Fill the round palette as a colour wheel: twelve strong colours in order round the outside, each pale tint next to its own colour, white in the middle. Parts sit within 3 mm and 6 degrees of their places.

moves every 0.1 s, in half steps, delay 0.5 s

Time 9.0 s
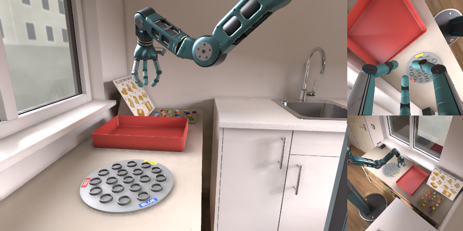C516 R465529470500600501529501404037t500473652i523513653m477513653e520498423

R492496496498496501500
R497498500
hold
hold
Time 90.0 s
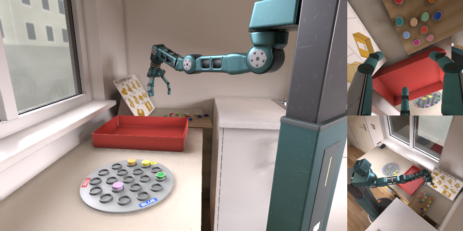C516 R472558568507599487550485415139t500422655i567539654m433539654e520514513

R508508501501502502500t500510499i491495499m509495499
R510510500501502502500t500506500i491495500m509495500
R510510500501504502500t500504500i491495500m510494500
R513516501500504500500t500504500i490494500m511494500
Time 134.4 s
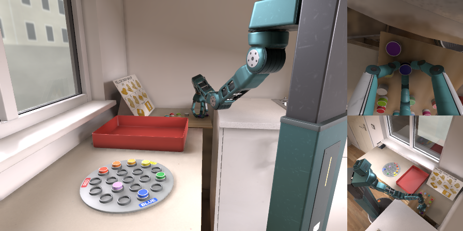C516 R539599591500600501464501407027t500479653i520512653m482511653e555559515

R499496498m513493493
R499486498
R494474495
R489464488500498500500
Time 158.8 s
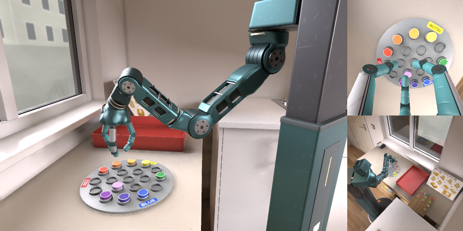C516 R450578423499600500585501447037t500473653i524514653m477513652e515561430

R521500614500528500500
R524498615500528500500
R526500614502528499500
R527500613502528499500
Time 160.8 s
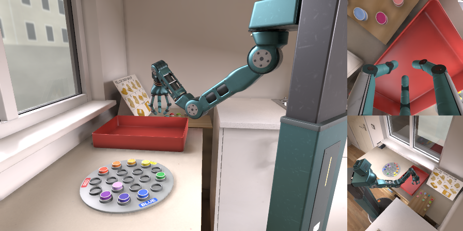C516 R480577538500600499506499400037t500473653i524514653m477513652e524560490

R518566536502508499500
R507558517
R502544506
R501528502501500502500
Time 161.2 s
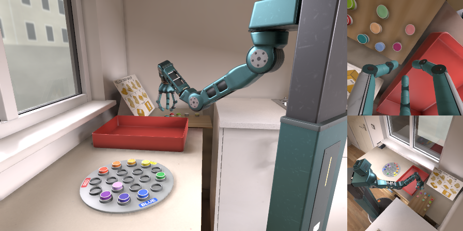C516 R489581558500600499491499400037t500473653i524514653m477513652e528555500

hold
hold
R500500500
hold
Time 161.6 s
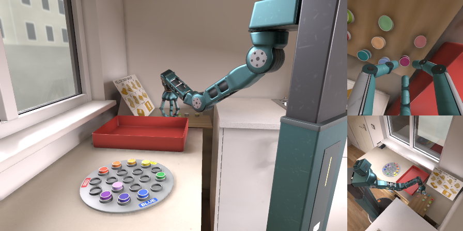C516 R491593563501600499487500401037t500473653i524514653m477513652e531558501

R500506500
R500514500
R501522502
R501522502
R500516500
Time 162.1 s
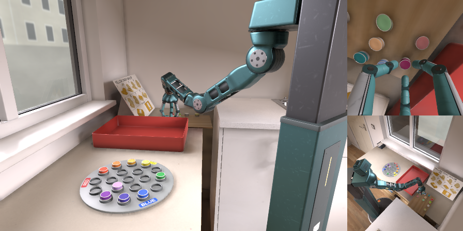C516 R491594563500600500487500401037t500473653i524514653m477513652e532559500

R500510500
R500506500
hold
hold
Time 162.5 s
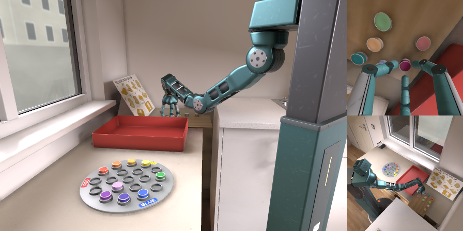C516 R491597563500600500487500401037t500473653i524514653m477513652e532560500

hold
Rt500505500i495497500m504498501
hold
Rt500505500m504498500
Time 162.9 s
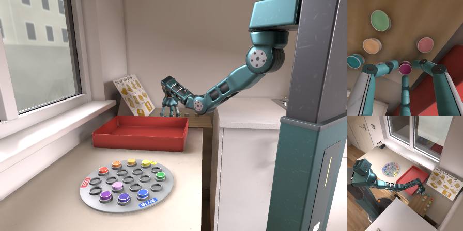C516 R492599563500600500487500401037t500473653i524514653m477513652e533560500

Rt500505500i495497500m505497500
Rt500501500i499499500m505497500
Rt500502499i498499499m502499499
Rt500506497i492496496m507496496
Rt500510496i487493494m511494494
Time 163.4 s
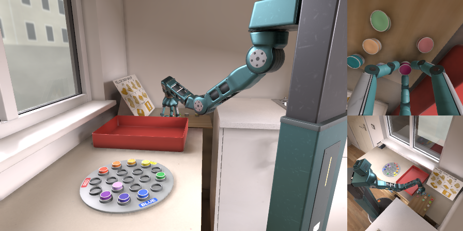C516 R492600563500600500487500401029t500477653i520511653m480511653e533560500

R500496500t500509497i489494495m510494495
R500486500t500508497
R499472498
R498458497
R498444490500498500500
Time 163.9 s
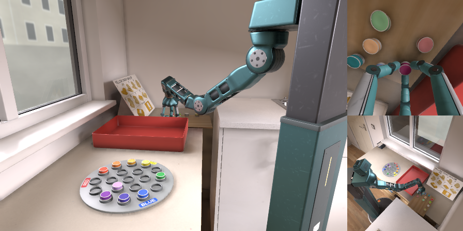C516 R492599563500600500487500401026t500479652i519511653m482510653e533560500

R495430482500496500500
R486426463500490500500
R478430440499486498500
R472450417499480498500t500509496i488493494m511493494
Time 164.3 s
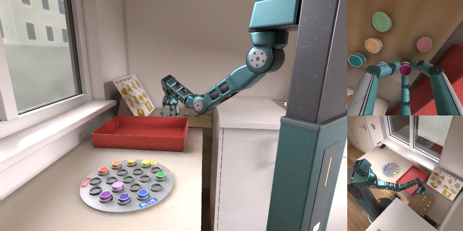C516 R491596563500600500487500401025t500479653i518511653m482510653e532559500

R467476401499476498500t500510495i487492493m513493493
R466496395500474500500t500511495i486492493m514492493
R464502393500472500500
R464500393500470500500
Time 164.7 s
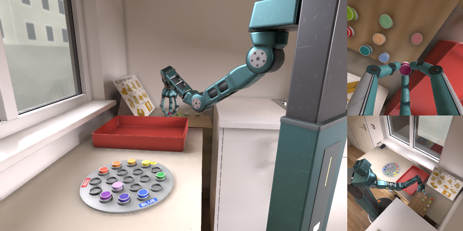C516 R490582558499600500492500400025t500479653i518511653m482510653e528557499

R464500393499470498500
R463500391497470500500
R463500394497470500500
R464500393498468501500
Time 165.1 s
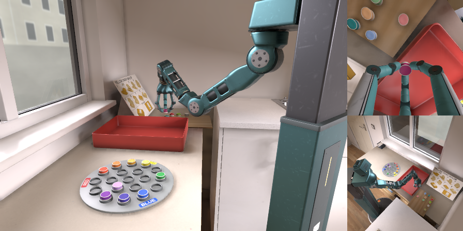C516 R483577538500600501508501400024t500480652i518510652m482510652e525563488

R464500393500468500500
R464500393500468500500
R463500394499468498500
R463500394497466500500
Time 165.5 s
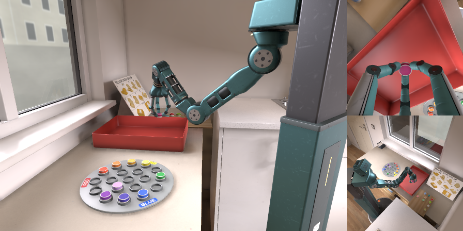C516 R476577516500600500529501404024t500480652i518510652m482510652e523567477

R464500393498466501500
R464500393498468501500
R464500393500468500500
R463500394500468500500
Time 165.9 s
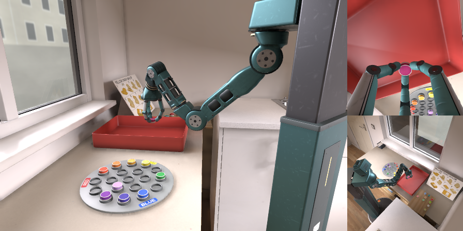C516 R469577494500600501550501414024t500480652i518510652m482510652e520568465

R463500394500468500500
R464500393498470501500
R464500393498470501500
R466500395498472501500
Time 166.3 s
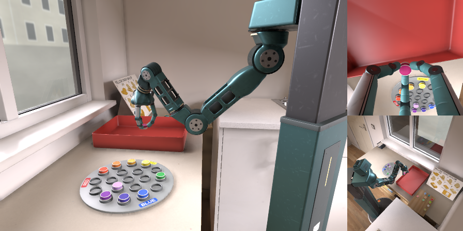C516 R461577472500600500569500428024t500480652i518510652m482510652e518568454

R464502393500472500500
R464506393500472500500
R466510395498472501500
R464514396498474501500
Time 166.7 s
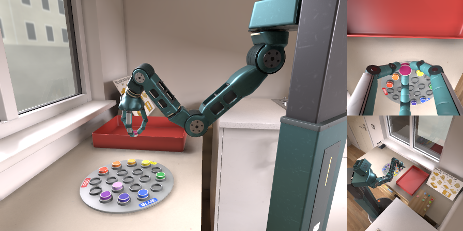C516 R454578450500600501583500445024t500480652i518510652m482510652e516565443

R465520398498476501500
R465526398498476501500
R469532402498478501500
R472538415498482501500
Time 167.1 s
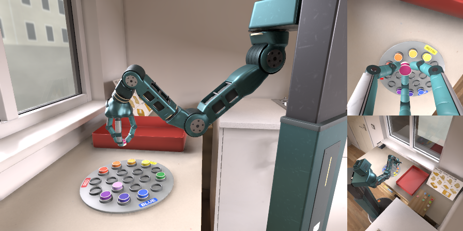C516 R447578428501600501593500463024t500480652i518510652m482510652e513560433

R477544436498486501500
R485542457498490501500
R491534477
R496522491
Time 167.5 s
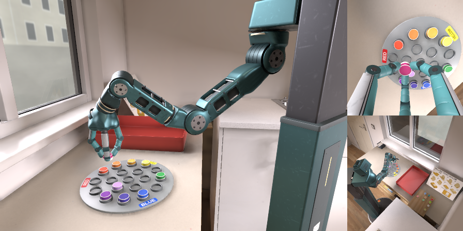C516 R440583407501600501598499480024t500480652i518510652m482510652e512554423

hold
R501504502
hold
hold
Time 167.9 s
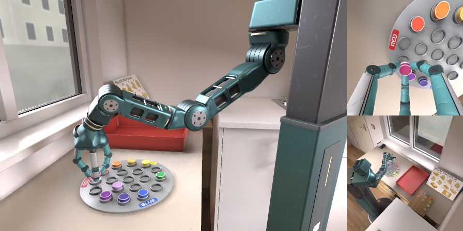C516 R436591395501600500599499489024t500480652i518510652m482510652e511550419

hold
R500510503
R498520504501500502500
R498526504
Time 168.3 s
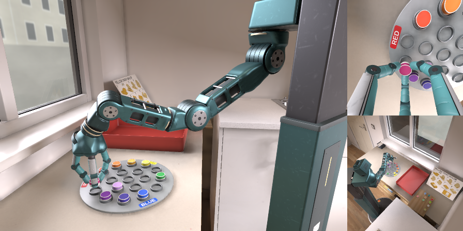C516 R436593394500600500599500489024t500480652i518510652m482510652e511551419

R498522501
R500516500
R501510502
R501506502
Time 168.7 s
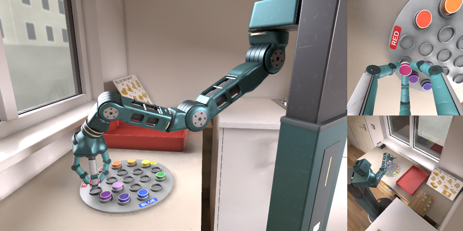C516 R435596394500600500599500489024t500480652i518510652m482510652e512551420

hold
hold
hold
R500502500
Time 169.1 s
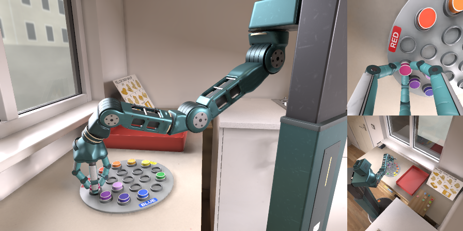C516 R435599394499600500599501489024t500480652i518510652m482510652e512552420

Rt500505498i493495497m507496497
R500500500t500501500i499500500m501500500
Rt500499500i501500500m499500500
Rt500499500i501501500m499501500
Rt500498499i502501499m498501499
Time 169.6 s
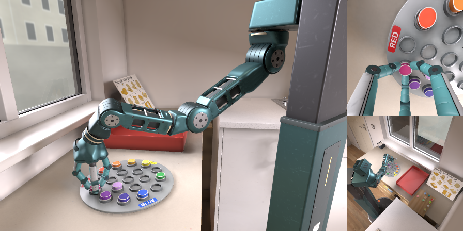C516 R435599395500600500599500489024t500480652i518510652m482510652e512552420

Rt500497500i502501500
Rt500496500i503502500m497502500
hold
hold
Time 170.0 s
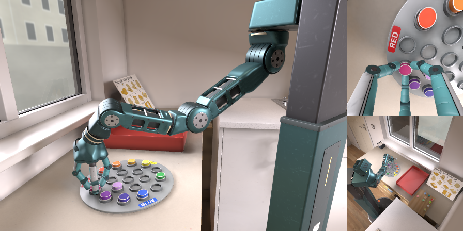C516 R435599395500600500599500489028t500478653i520511653m481511653e512552420

Rt500499500
R500494500m499501500
R501486502
R503476508
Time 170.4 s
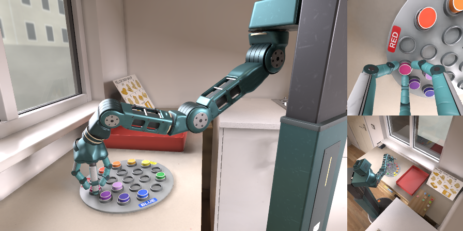C516 R435599395500600500599500489035t500474652i523513653m478513652e512552420

R504466517500502500500
R507456531500506500500
R513448547499510498500
R518448568499514498500
R522450587500518500500
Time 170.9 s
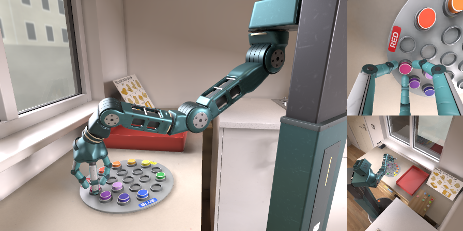C516 R435597395499600500599501489037t500473652i523513653m477513652e512552420

R525458599502522499500
R529464604502524499500
R530474606502524499500
R531480610502526499500
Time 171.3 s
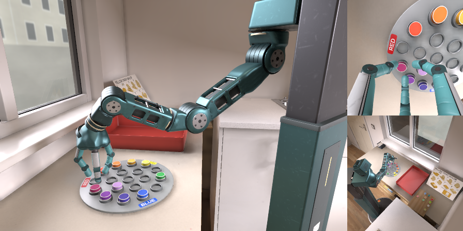C516 R437588402500600500599500484037t500473652i523513653m477513652e512554424

R532488609500526497500
R533492611499528498500
R535496610500528500500
R535498610502528499500
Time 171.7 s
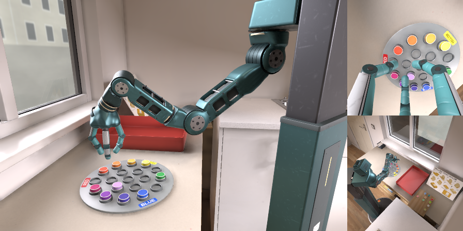C516 R442580422499600500595501469037t500473652i523513653m477513652e513559433

R538500607502528499500
R540500606502530499500
R543500607502530499500
R543500607500530500500
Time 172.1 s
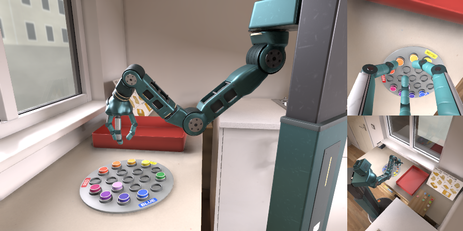C516 R449577445499600499587500451037t500473652i523513653m477513652e514564444

R544500606500532500500
R546500604502532499500
R548500603502532499500
R550500604500532500500
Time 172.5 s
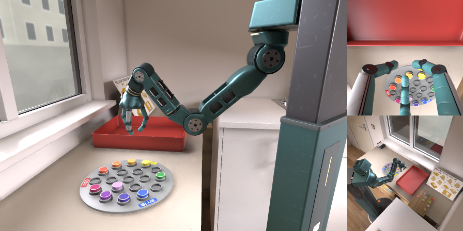C516 R457577467499600500575501434037t500473652i523513653m477513652e517567454

R551500601500532500500
R554500602502532499500
R556500598502532499500
R557498599500532500500
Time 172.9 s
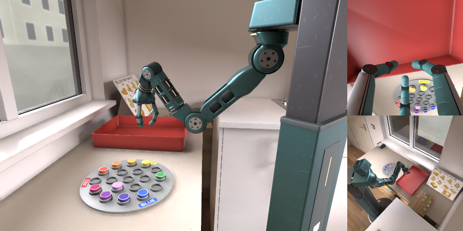C516 R466577489500600500559500419037t500473652i523513653m477513652e520568465

R559498598500532500500
R560500600502532499500
R560500597502530499500
R562500596500530500500
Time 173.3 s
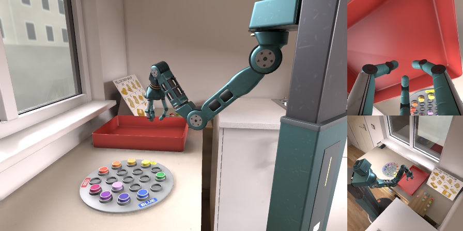C516 R477577509499600500539500408037t500473652i523513653m477513652e525569476

R562500596500530500500
R562500596502530499500
R559514588502526499500
R550540575500522500500
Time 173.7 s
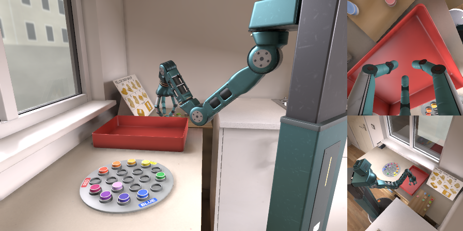C516 R489577530500600500517500402037t500473652i523513653m477513652e529567487

R536562555500516500500
R523568533502510499500
R510560515503506500500
R503544505
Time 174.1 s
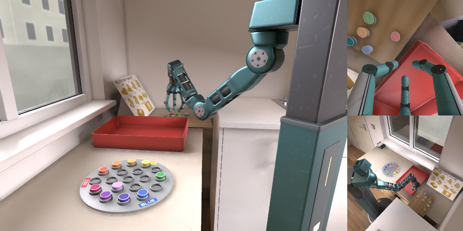C516 R501577549500600500496500400037t500473652i523513653m477513652e535564498

R501526502
R500510500
hold
hold
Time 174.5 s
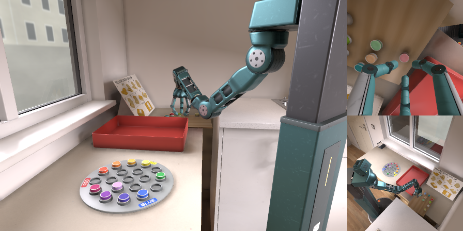C516 R508589560500600499486499401037t500473652i523513653m477513652e540567498

R499510498
R499520498
R500524497
R500520500
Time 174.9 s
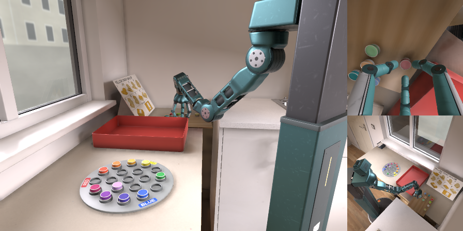C516 R508594560500600500485500401037t500473652i523513653m477513652e541569497

R500516500
R500510500
hold
hold
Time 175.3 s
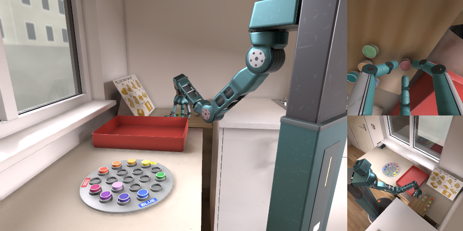C516 R508597560500600500485500401037t500473652i523513653m477513652e542570496

R500500500
hold
hold
hold
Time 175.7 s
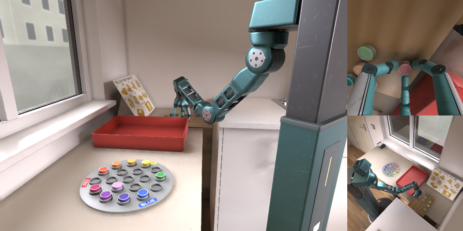C516 R508599560500600500485500401037t500473652i523513653m477513652e543570495

hold
R502500499
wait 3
Rt500505500i495497500m504498500
hold
Rt500505500i495497500m504498500
Rt500505500i495497500m504498500
Rt500501500i499499499m504498500
Rm502499500
Rt500505498i493496497m505497498
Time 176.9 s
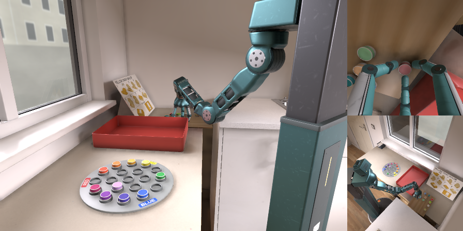C516 R508599560500600500485500401033t500475652i521512653m478513652e543571495

Rt500510496i488493495m509495495
Ri488493495
Rm509495495
R500494500
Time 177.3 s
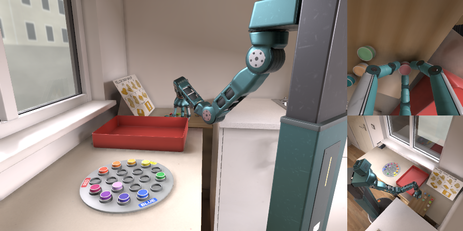C516 R508599560500600500485500401028t500478653i519511653m481511653e543571495

R500486500
R499472498
R498460497
R493444493500498500500
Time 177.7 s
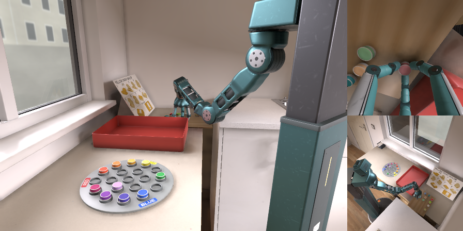C516 R508600560500600500485500401025t500479653i518510653m482510652e543571495

R491430487499494498500
R479424470500490500500
R467430450500486500500
R452448428500480500500
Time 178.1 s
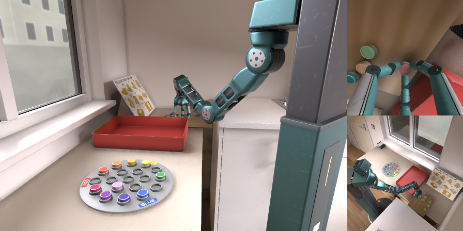C516 R508595559499600500485500401025t500479653i518510653m482510652e542569497

R443474415499474498500t500510496i488492495m510494496
R439494409499472498500i487492494m511493495
R439502406499470498500i488492495m510494496
R441502405498470501500t500509496i490493495m508495496
